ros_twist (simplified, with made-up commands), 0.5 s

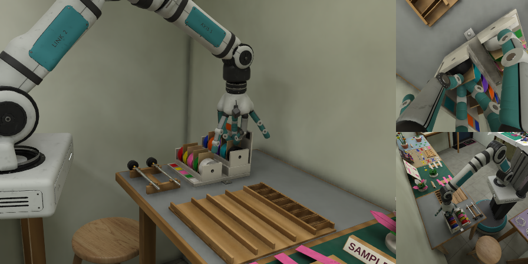R 624 251 108, 6 9 -99, -36 93 6, 5, tips 0 -8 147, 90 -29 144, 7 9 148, -7 9 148, -99 -32 140. Base. Camera 300 -808 448, 19 94 -28, 98 -18 4

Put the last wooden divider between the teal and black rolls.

twist: {linear: {x: 0.001, y: 0.000, z: 0.010}, angular: {x: 0.00, y: 0.00, z: 0.00}}
gripper: {position: 0.013}
thumb: {thumb_x: 0.000, thumb_y: -0.012, thumb_z: -0.001}
index: {index_x: 0.026, index_y: -0.009, index_z: -0.016}
middle: {middle_x: 0.006, middle_y: 0.007, middle_z: -0.001}
ring: {ring_x: -0.007, ring_y: 0.008, ring_z: -0.002}
little: {little_x: -0.015, little_y: -0.004, little_z: -0.010}
cmd_vel: {linear: {x: 0.000, y: 0.000}, angular: {z: 0.000}}
